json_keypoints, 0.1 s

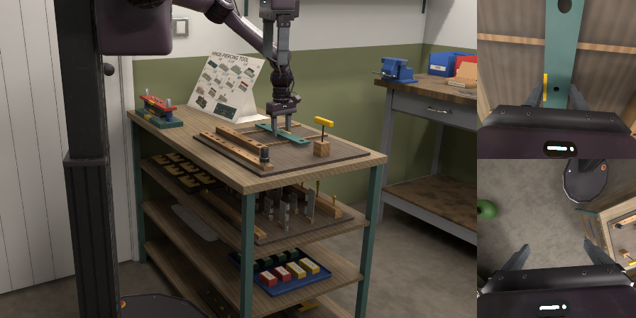R 337 -373 1235, 0 0 -100, 0 100 0, 110. L 562 361 852, 4 2 -100, -94 -35 -5, 50. Base. Camera 80 -1381 1361, 17 93 -33, 98 -17 1
{"right": {"points": [336.9, -373.3, 1354.6, 337.2, -437.5, 1234.3, 336.6, -307.9, 1234.9]}, "left": {"points": [556.3, 358.7, 971.4, 528.8, 348.8, 849.9, 594.5, 373.1, 853.3]}, "base": [0.0, 0.0, 0.000]}

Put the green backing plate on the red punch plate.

{"right": {"points": [337.5, -372.6, 1354.6, 337.8, -437.0, 1234.3, 337.3, -307.4, 1234.8]}, "left": {"points": [556.3, 359.6, 985.1, 533.4, 351.4, 863.8, 589.7, 372.4, 866.7]}}
